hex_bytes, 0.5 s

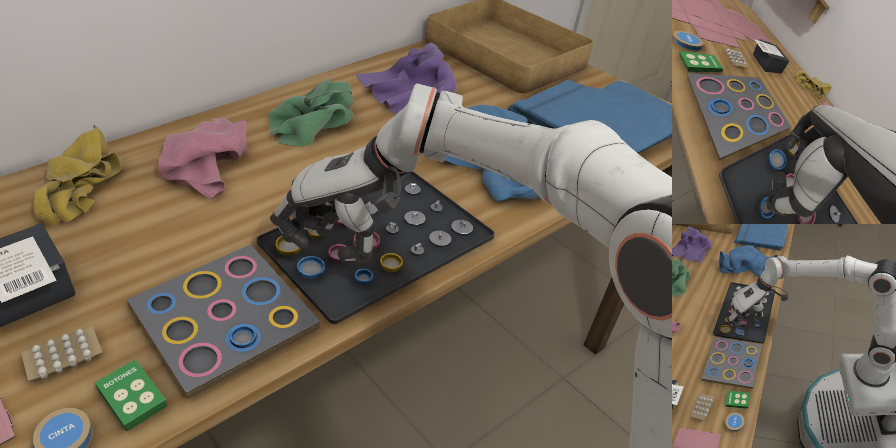R -9 692 735, -1 100 -1, -93 -1 37, 29, tips 23 31 155, 23 102 157, 9 62 105, -14 57 94, -31 56 84. Camera 1529, 1 65 76, 100 -2 0

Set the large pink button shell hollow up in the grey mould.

3A16908847FC803826C8F80080080080080080080080080080080080080A7F3809
